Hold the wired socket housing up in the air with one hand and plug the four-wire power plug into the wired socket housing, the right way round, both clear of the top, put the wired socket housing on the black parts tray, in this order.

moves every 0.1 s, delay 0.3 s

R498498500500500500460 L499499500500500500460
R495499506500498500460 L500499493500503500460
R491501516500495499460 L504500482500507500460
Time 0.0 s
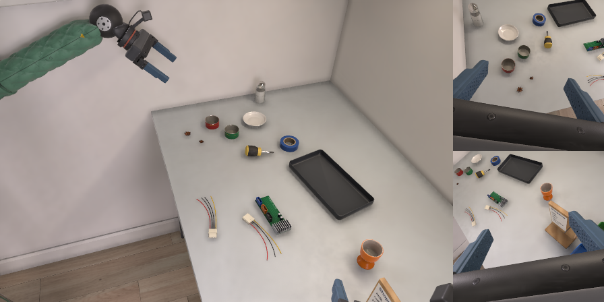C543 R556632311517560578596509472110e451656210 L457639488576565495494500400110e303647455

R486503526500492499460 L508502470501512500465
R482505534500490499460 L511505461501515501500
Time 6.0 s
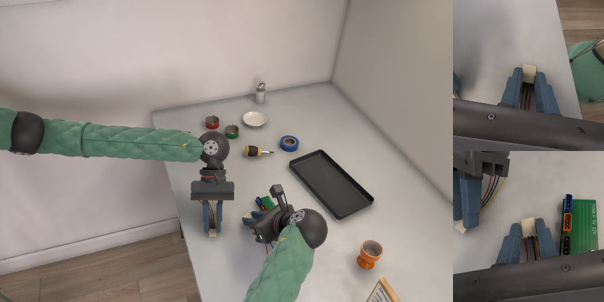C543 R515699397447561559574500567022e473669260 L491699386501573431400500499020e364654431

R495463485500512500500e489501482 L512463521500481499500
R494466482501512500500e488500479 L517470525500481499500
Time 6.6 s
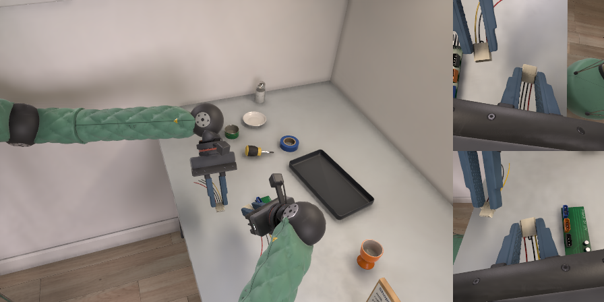C543 R513680391459561567585500552022e468668248 L497679397520573435405500470020e361651437

R494498505500500500500 L507497496
hold
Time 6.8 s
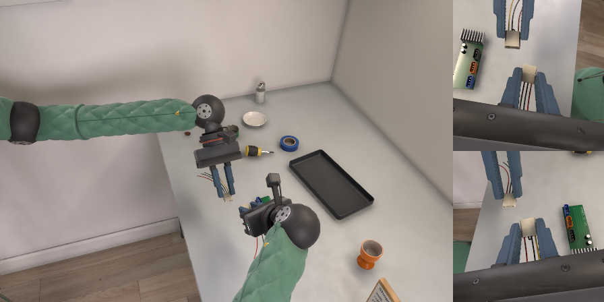C543 R511677389462562569588500548022e466668246 L502677400526573437408500462020e363650436

L499498498
hold
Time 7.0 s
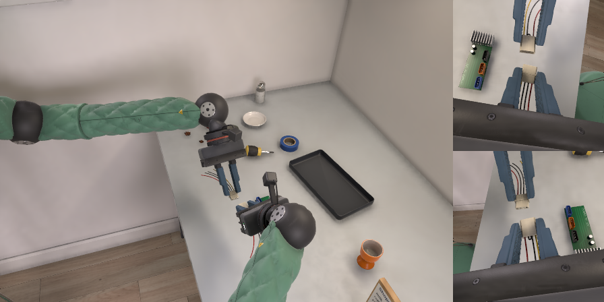C543 R510676390462561569588500548022e466669246 L505676399526573436408499461020e364649436

hold
hold
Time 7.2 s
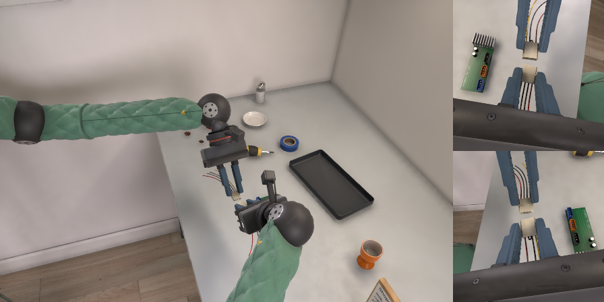C543 R510676390463561569588500548022e466669246 L505676399526573437408499461020e364649436

L500499498501498499500
L501498495
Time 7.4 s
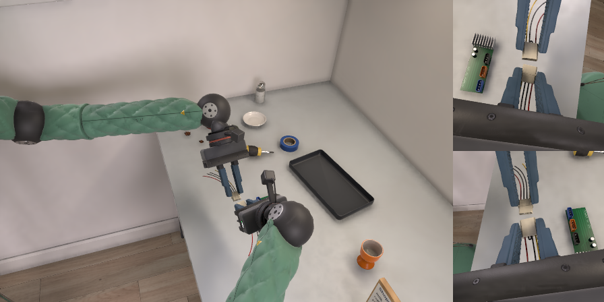C543 R509676390463561569588500548022e466669246 L505676398526573437408500461020e364649436

L501498494500498499500
L501498495e506503493
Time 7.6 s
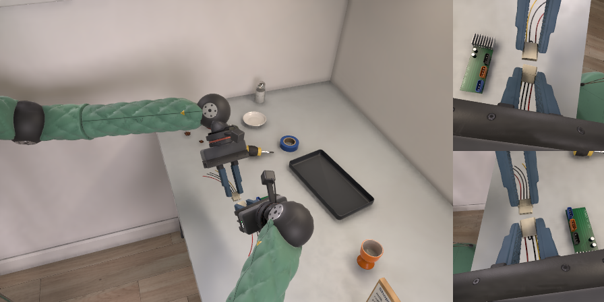C543 R510676390462561569588500548022e466669246 L505676398527573437408500460020e364649436

L501500496
L501500497500499499500
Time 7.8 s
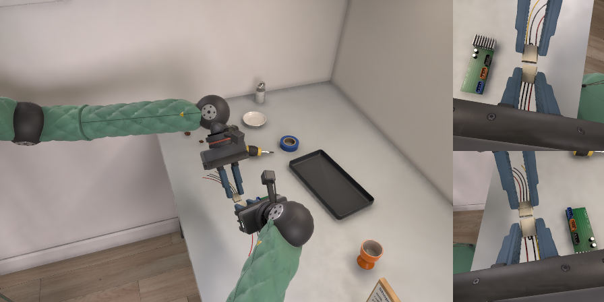C543 R510676390462561569588500548022e466669246 L506676397528573438409501459020e364650435

L502499498500498499500
L501498498500496500500
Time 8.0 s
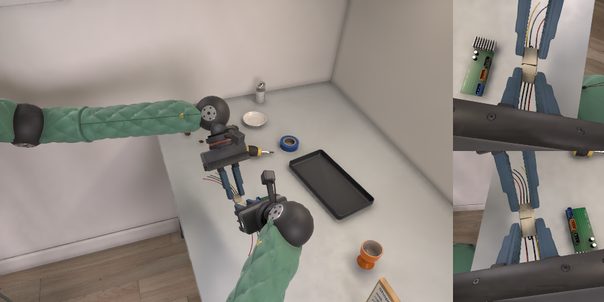C543 R510676390463562569588500548022e466669246 L506676396529573438409501459020e364651434

L500497497500495500500
L499498495500494500500
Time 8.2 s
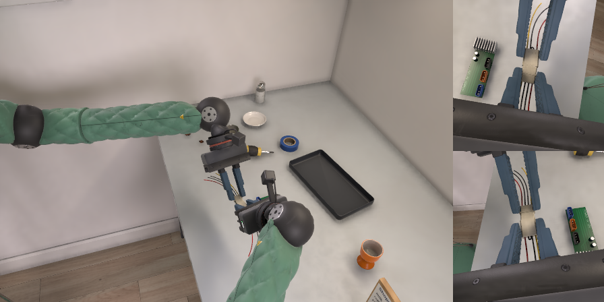C543 R510676390463562569588500548022e466669246 L507677396530573438410501457020e364651434

hold
L499498497
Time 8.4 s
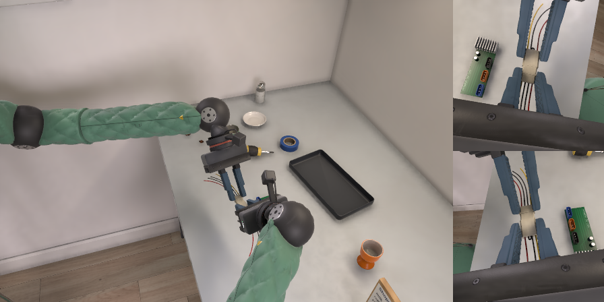C543 R510676390463562569588500547022e466669246 L507676396532573439411501454020e364652433

L499498498499500499500
hold
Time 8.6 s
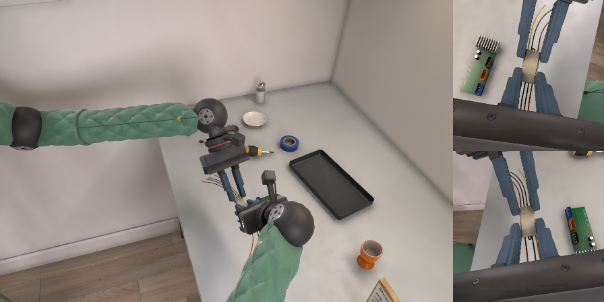C543 R510676390463562569588500548022e466669246 L507676395534573441413501451020e363652433

L500498497
R497498504 L501498495
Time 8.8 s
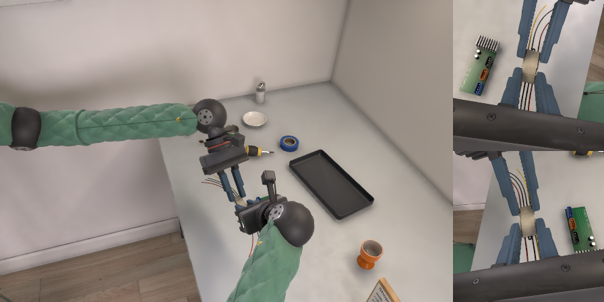C543 R510676390463562569588500548022e466669246 L507676395534573441413501451020e363653433

R495499507 L502498492
R494499509 L503498490
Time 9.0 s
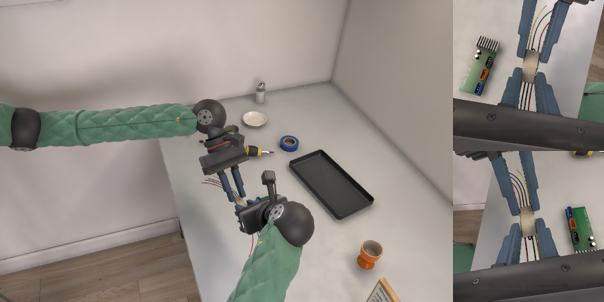C543 R510676390463562569588500548022e466669246 L507677395534573441413501451020e362653433

R493498509 L504497489499501499500
R493498509503500501500 L503498488498501498500
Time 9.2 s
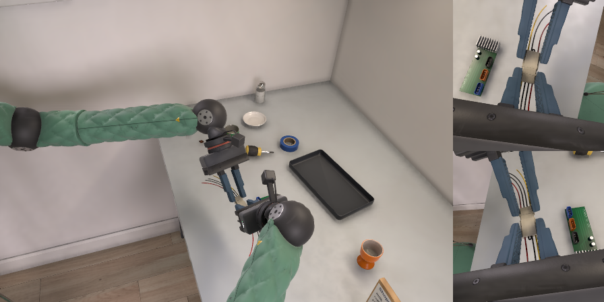C543 R510676390463562569588500548022e466669246 L507677395534573441413501451020e363652433

R492499509504501502500 L503498488496500498500
R493500508503500502500 L502499489
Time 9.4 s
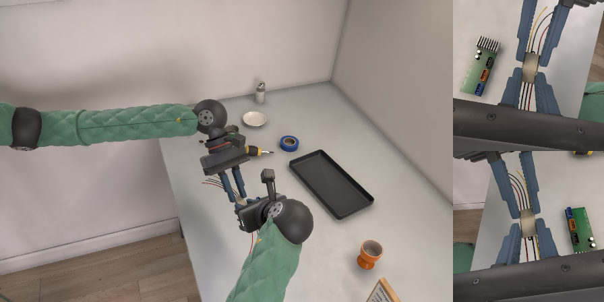C543 R510676391463563568588500547022e467668247 L507676395534574442413501451020e363652433

R493499508 L503498489498500499500
hold
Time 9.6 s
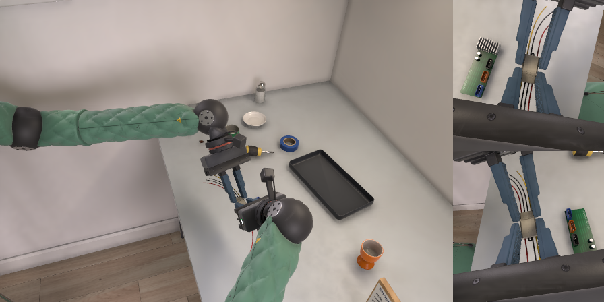C543 R509676391463562570588500547022e466669247 L508677394534573441413501451020e363652433

hold
R495499505501500500500 L501498492
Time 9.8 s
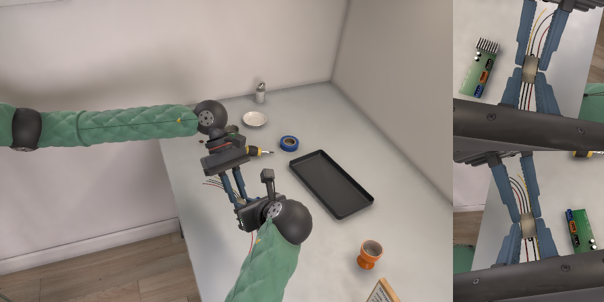C543 R509676391463562569588500547022e466669247 L508677394534573441413501451020e363652433

R496499501 L499498496499501499500
R498499499 L498498498
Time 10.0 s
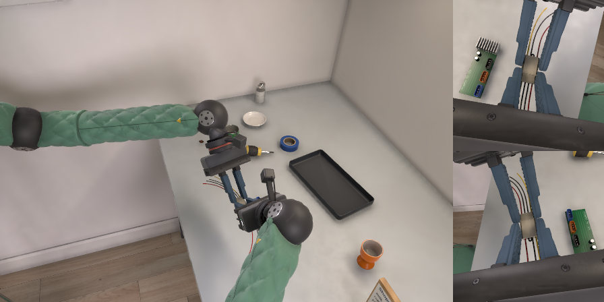C543 R509676391463562569588500547022e466669247 L508677394534573441413501451020e364652433

R499499498500500500500 L497498501
R500499498
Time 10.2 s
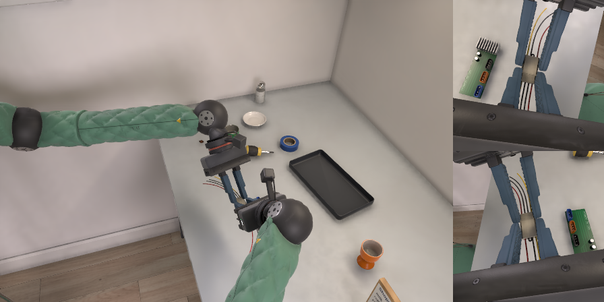C543 R509676391463562569588500547022e466669247 L508676394534573441413501451020e363652433

hold
R500499499500500500500 L498498501
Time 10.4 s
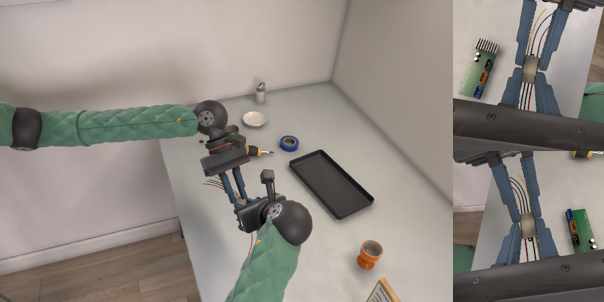C543 R509676391463561570588500547022e466669246 L508676394534573440413501451020e363652433

R499499500
L498498500
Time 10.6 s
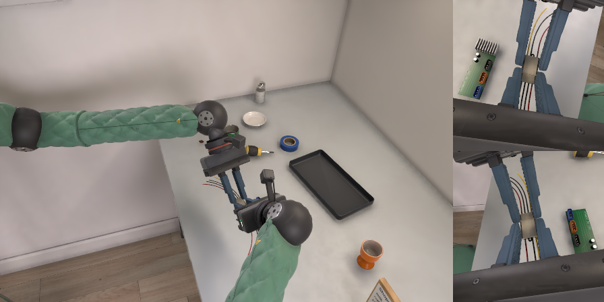C543 R509676391463561570588500547022e466669246 L508677394534572440413501451020e363653433

hold
hold
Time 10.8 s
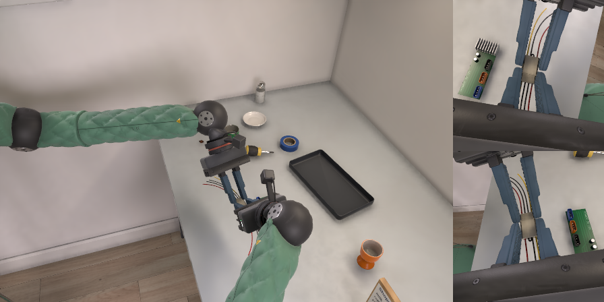C543 R509676391463561570588500547022e466669246 L508677394534573440413501451020e363653433

L498497500500500500520
hold
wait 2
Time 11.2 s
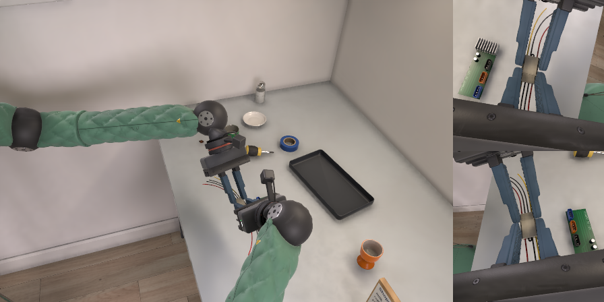C543 R509676391463561570588500547022e466669246 L508677394534573440413501451020e363653433

L498495502
L495488506
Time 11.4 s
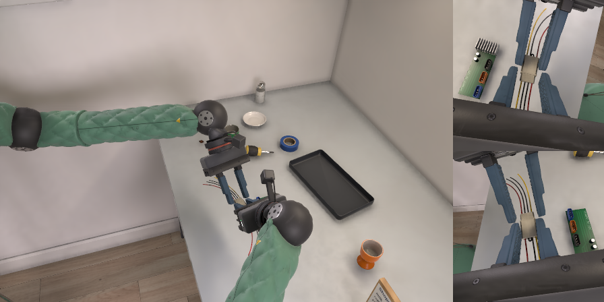C543 R509676391463561570588500547022e466669246 L507676394534573440413501451040e363652433

R501498501 L491479512
R505498504500499500500 L487472518e495493510
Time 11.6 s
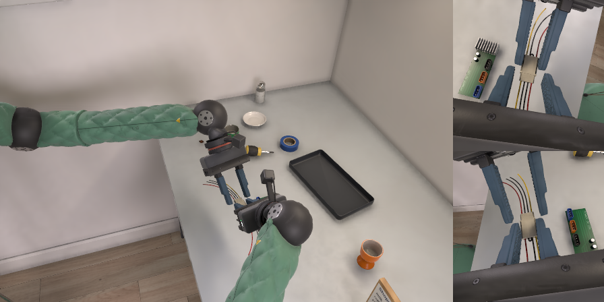C543 R509676391463561570588500547022e466669246 L507676394534573440413501451040e363652433

R513498510500498500500e513499520 L483471524
R523498517500497499500e521498529 L480472527
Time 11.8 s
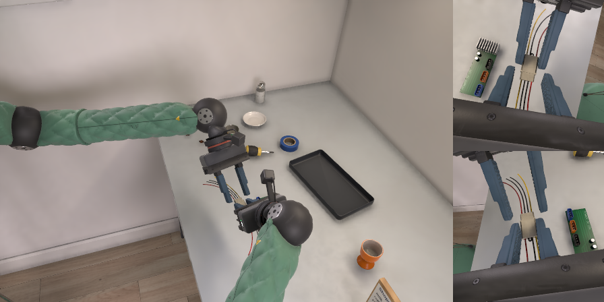C543 R509676391463561570588500547022e466669247 L506673396534573440413501451040e362651435

R531499523499496499500e528495537 L482477525
R539498527499495500500e534490544 L485482520
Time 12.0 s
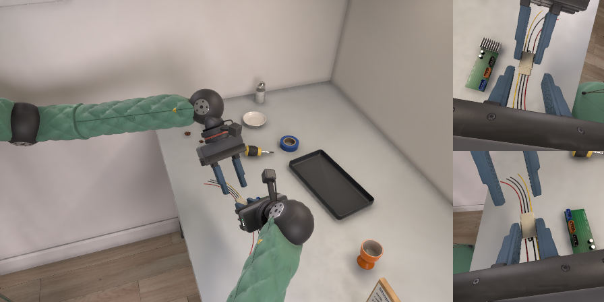C543 R511676392462561569588500548022e468668250 L504667400534573440413501451040e359650438

R542498531500494500500e536488550 L490489512
R542499532500494499500e534486552 L494495505
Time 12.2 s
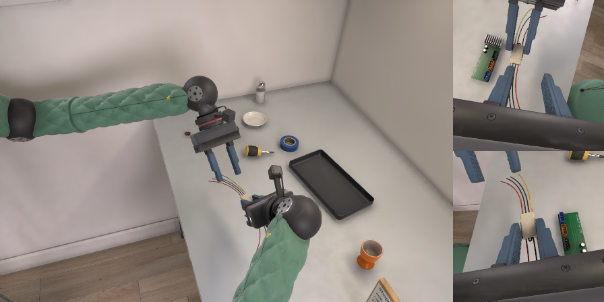C543 R517676396460561568586500550022e473668256 L499662406534573440413501451040e356649442

R541499532499494499500e532484554
R541499532499495499500e531481555
